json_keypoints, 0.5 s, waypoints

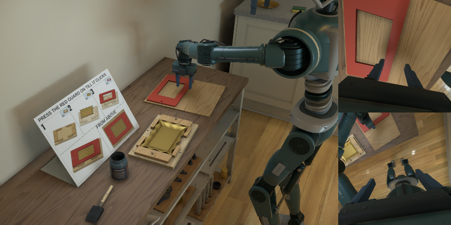R 290 17 499, 0 0 -100, 0 -100 0, 110. L 578 138 74, -1 0 -100, -95 -30 1, 55. Base. Camera -334 1391 999, 51 -64 -58, -78 -63 0
{"right": {"points": [290.3, 16.7, 619.0, 290.2, 81.8, 499.0, 290.1, -48.2, 498.9]}, "left": {"points": [579.1, 138.4, 194.0, 542.5, 127.2, 74.3, 613.4, 149.8, 73.7]}, "base": [0.0, 0.0, 0.000]}

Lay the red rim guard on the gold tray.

{"right": {"points": [287.8, 17.6, 619.7, 287.7, 82.7, 499.7, 287.7, -47.3, 499.7]}, "left": {"points": [577.6, 139.0, 195.3, 541.2, 127.8, 75.6, 612.2, 150.4, 75.1]}, "base": [17.8, -2.0, -0.040]}
